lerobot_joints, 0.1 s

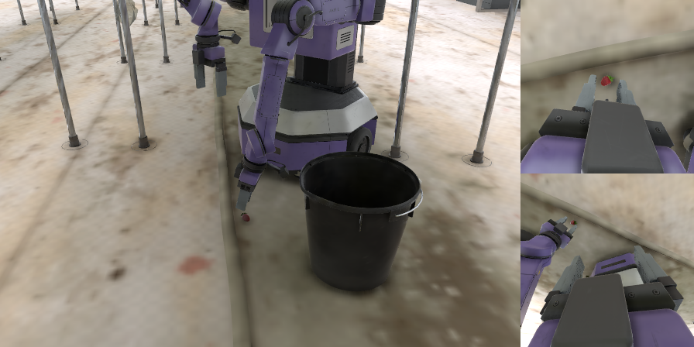R joints 113 24 65 104 83 85 -122, 453 -43 371, 0 0 -100, -18 -98 0, 94. L joints 95 -15 -4 77 -119 22 60, 509 121 68, 11 -24 -96, -91 -42 0, 40. Torso joints 166. Camera 1347 860 775, -68 -55 -48, -62 78 -1
{"right_j1.pos": 112.9, "right_j2.pos": 24.0, "right_j3.pos": 65.5, "right_j4.pos": 103.9, "right_j5.pos": 83.0, "right_j6.pos": 84.7, "right_j7.pos": -121.7, "right_grip.pos": 100, "left_j1.pos": 95.2, "left_j2.pos": -14.9, "left_j3.pos": -4.4, "left_j4.pos": 77.3, "left_j5.pos": -118.8, "left_j6.pos": 22.0, "left_j7.pos": 60.1, "left_grip.pos": 43, "t1.pos": 166.3}

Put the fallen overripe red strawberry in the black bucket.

{"right_j1.pos": 112.8, "right_j2.pos": 24.0, "right_j3.pos": 65.5, "right_j4.pos": 103.8, "right_j5.pos": 83.0, "right_j6.pos": 84.6, "right_j7.pos": -121.7, "right_grip.pos": 100, "left_j1.pos": 90.9, "left_j2.pos": -14.9, "left_j3.pos": -5.4, "left_j4.pos": 73.2, "left_j5.pos": -118.6, "left_j6.pos": 21.8, "left_j7.pos": 60.3, "left_grip.pos": 43, "t1.pos": 166.2}
